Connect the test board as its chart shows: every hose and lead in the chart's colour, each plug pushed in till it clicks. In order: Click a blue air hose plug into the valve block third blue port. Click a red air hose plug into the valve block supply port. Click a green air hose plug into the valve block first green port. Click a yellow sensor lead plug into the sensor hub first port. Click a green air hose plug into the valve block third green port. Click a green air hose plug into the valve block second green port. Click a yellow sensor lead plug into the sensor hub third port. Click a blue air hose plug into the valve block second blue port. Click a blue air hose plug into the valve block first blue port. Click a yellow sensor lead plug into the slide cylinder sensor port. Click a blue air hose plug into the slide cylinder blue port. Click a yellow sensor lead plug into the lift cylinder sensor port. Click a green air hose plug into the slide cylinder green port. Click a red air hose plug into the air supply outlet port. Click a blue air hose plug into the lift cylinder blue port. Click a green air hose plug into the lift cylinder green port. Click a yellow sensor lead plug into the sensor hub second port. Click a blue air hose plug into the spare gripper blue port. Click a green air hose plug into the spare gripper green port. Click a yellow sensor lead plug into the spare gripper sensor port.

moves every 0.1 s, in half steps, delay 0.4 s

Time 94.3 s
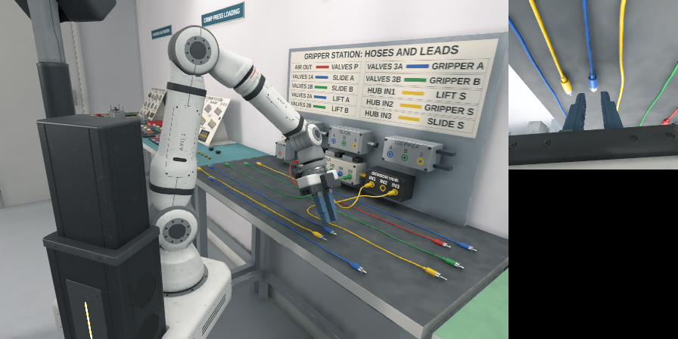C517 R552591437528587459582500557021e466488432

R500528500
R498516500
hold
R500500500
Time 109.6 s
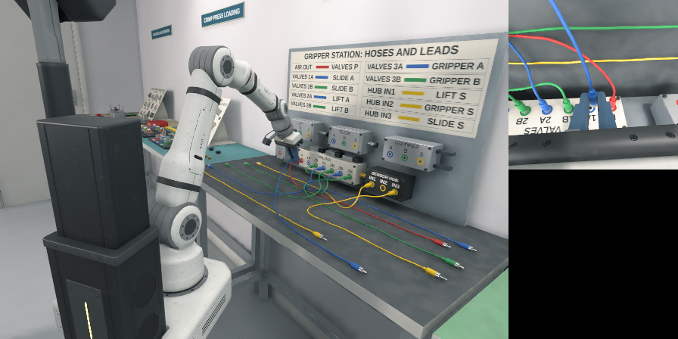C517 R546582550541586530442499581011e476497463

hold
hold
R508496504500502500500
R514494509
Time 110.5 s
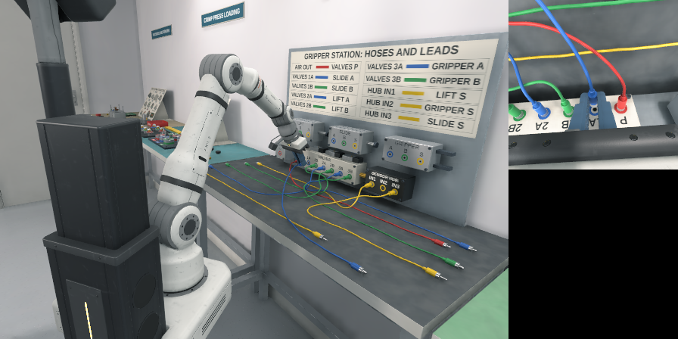C517 R551585553542586529444500583011e479500466

R514500509502500498500
R519500513
R521500513
R521500513
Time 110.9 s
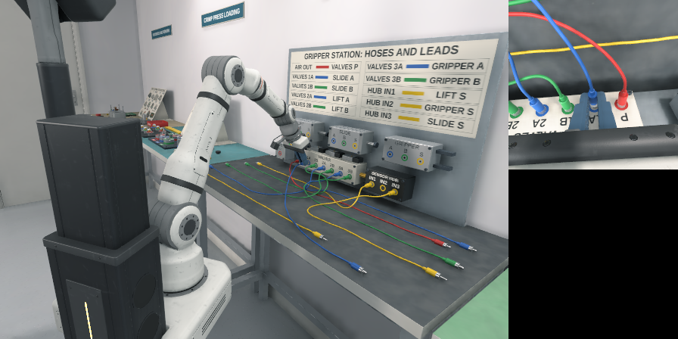C517 R552585554542586528444500583011e480501467

R512500507
R506500504
R500500500
R498500498
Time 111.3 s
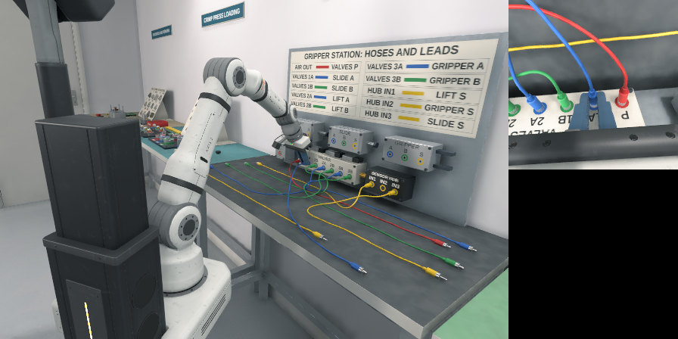C517 R554585555541587528444500583011e481502469

hold
hold
R500500500500500500510
hold
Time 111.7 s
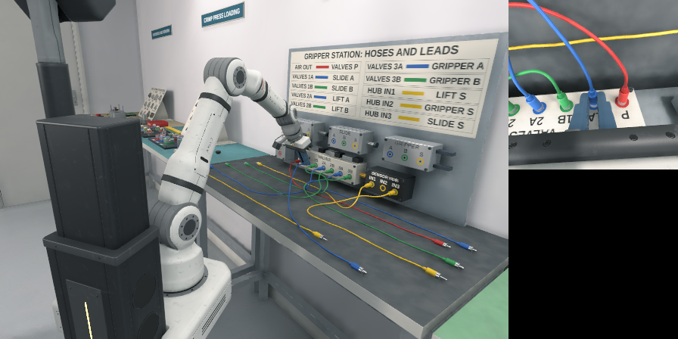C517 R554585555542586529444500583011e481501468

hold
hold
R500498500
R498496498
R489482486
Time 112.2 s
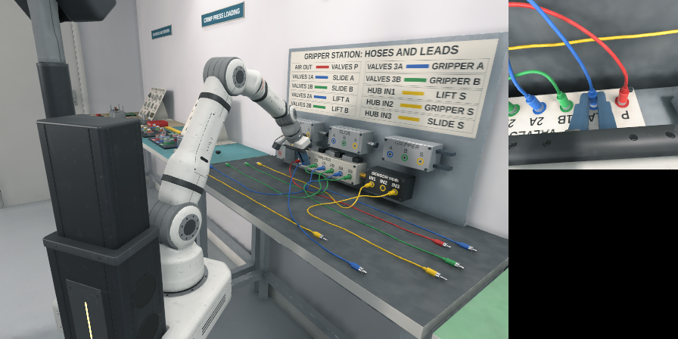C517 R554585555543586529444500583017e481501468

R481466471500504500500
R476456443500510500500
R476460417498518502500
R484470397498524502500
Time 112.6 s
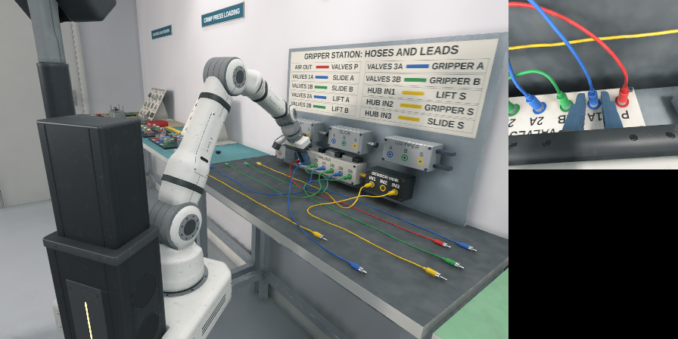C517 R554584555543586529444500583021e480500467

R493480390500526500500
R507492388500528500500
R517496387498528500500
R527500389498530502500
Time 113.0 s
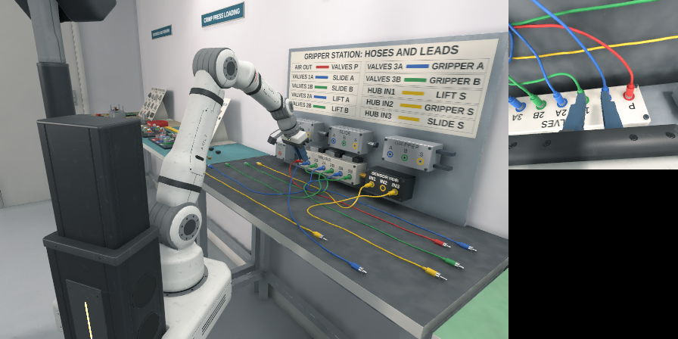C517 R549576541545586525452500587021e472493455

R531502389498532502500
R535502388498532500500
R535502390500532500500
R537504390500532500500
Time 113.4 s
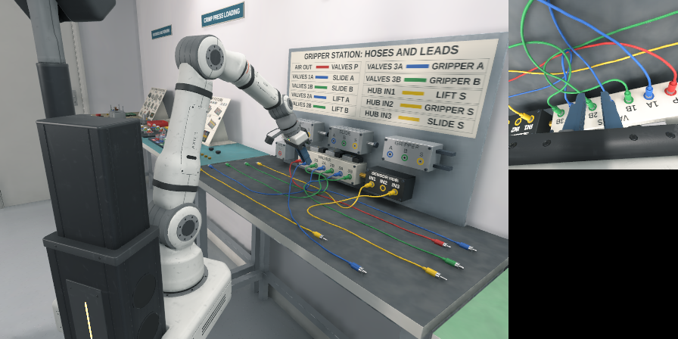C517 R551575518549586516470500595021e467489443

R539506390498534500500
R539506392498534500500
R539506392498534500500
R541506392498536500500
